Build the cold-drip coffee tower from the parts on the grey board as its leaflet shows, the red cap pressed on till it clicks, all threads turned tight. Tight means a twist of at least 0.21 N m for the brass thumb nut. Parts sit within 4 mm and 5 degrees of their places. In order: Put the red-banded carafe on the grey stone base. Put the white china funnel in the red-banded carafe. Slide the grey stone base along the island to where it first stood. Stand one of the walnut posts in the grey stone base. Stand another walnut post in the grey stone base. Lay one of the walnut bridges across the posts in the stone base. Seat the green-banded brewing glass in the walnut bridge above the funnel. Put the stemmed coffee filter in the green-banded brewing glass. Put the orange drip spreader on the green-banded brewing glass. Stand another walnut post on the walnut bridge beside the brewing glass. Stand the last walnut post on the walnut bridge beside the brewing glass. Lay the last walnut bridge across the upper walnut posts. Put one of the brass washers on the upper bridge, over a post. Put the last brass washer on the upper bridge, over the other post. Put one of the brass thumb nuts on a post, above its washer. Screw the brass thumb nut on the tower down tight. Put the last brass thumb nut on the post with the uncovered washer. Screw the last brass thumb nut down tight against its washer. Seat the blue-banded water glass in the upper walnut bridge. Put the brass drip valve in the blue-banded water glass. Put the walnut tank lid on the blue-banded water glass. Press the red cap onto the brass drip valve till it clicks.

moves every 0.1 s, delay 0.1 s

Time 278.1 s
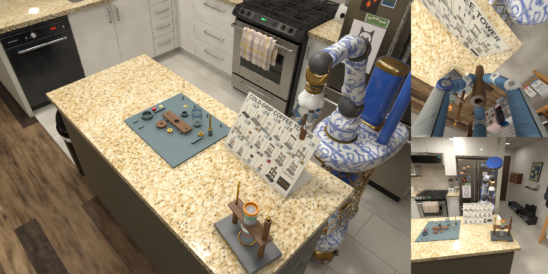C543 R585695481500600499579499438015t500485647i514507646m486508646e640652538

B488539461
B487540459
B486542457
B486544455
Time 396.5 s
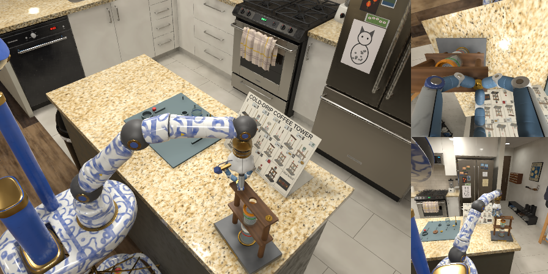C543 R521721433500600500501500600015t500483633i512506633m487508632e441667436

R498501501m503496498
R498500500
R499501499
R500501499
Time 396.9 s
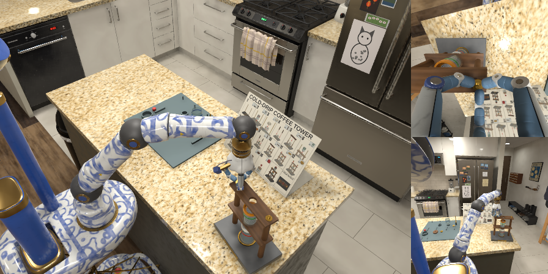C543 R521721433500600500501500600015t500482633i512506633m487507632e440666436

hold
hold
hold
R500499500
R501498500
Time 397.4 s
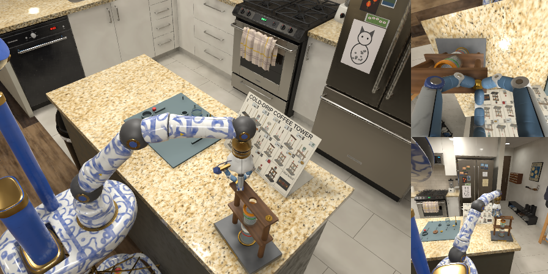C543 R521721433500600500501500600015t500482633i512506633m487507633e440667436

hold
R500501500
R500504499
R500505499500500501500
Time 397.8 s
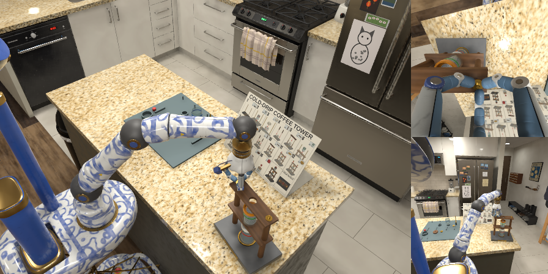C543 R521722433500600500501500600015t500482633i512506633m487507633e440667436

R500505500
R500505500
R500499500
R500499500
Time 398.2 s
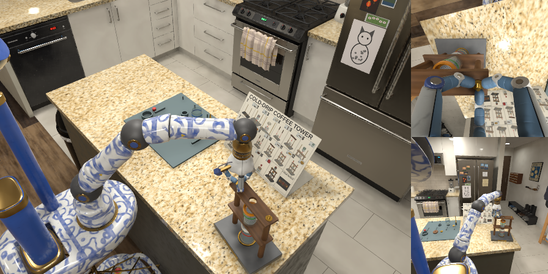C543 R521723433499600500501500600015t500482632i512506632m486508633e441667436

hold
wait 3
Rt500503498i497498498m503497498
R500499500500499500500t500501499i499499499m501499499
Rt500499500i501500500m499500500
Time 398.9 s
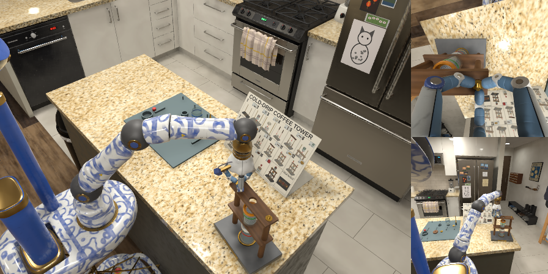C543 R521723433499600500501500600015t500482633i512506633m487508633e441667436

R500500500i501501500m499501500
Rt500498500i502501500m498501500
Rt500497500i503502500m497502500
Rt500495500i507504500m495503500
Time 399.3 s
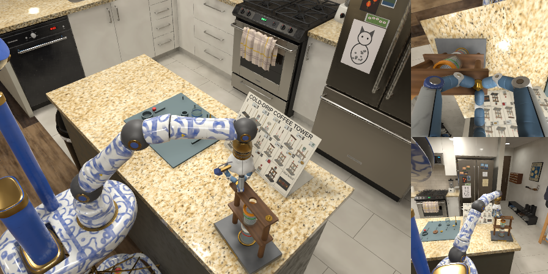C543 R521723433499600500500500600017t500481632i513507633m486508633e441667436

Rt500497500i506504500
hold
Rt500501500
R500494500t500498500i503502500m498502500
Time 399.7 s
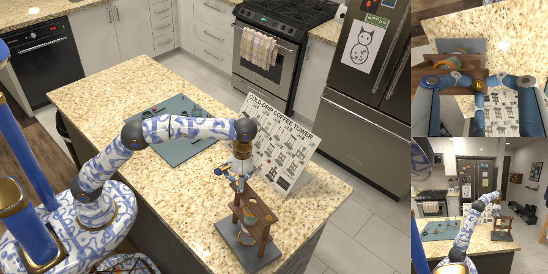C543 R521723433499600500500500600028t500477632i519510633m481511633e441667436

R499488500
R499485500500501500500m498501500
R500486500
R500491500
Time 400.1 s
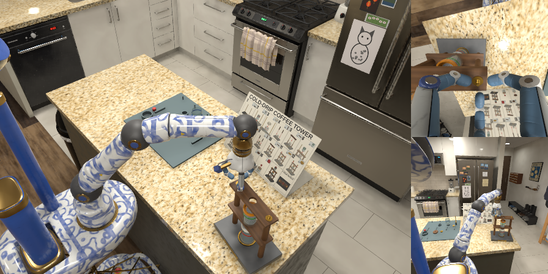C543 R521719433499600500500500600032t500476632i521512633m479512633e441667436

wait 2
R500500500
hold
Rt500495504i504502504m496502504
Rt500483512i517510513m483510513
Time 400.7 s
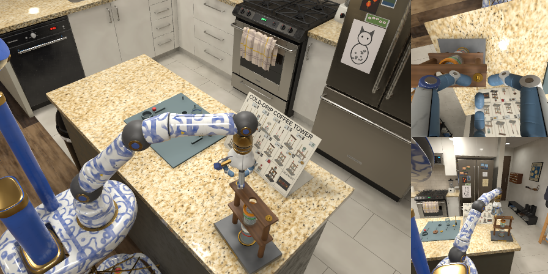C543 R521717433499600500501500600033t500476632i522512633m479512633e441668436

Rt500460516i535521516m464521516
Rt500455511i542524510m458525510
Rt500464503i530518502m470518502
Rt500478497i519511497m481511497
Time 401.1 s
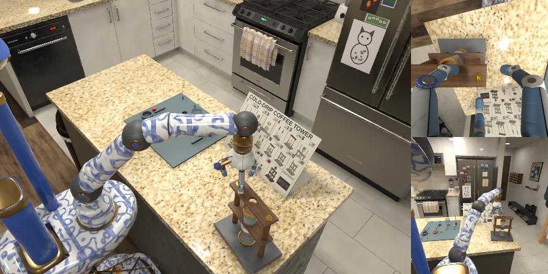C543 R521717433499600500501500600104t500440649i552530649m448530649e441668436

Rt500489498
hold
hold
R492496508t500503500i498499500m501499500
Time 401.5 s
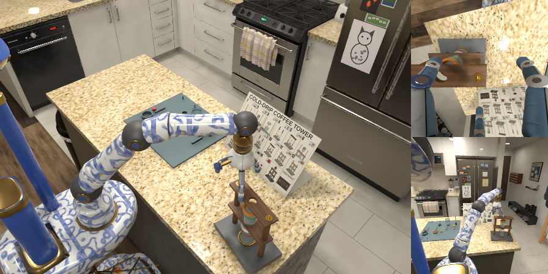C543 R521717433499600500501500600142t500419647i570540647m430541647e441668436

R483493517t500511500i493496500m506496500
R473491531t500512500i489494500m510494500
R469493543t500511500i490494500m510494500
R468500554500496500500t500507500i490494500m509495500
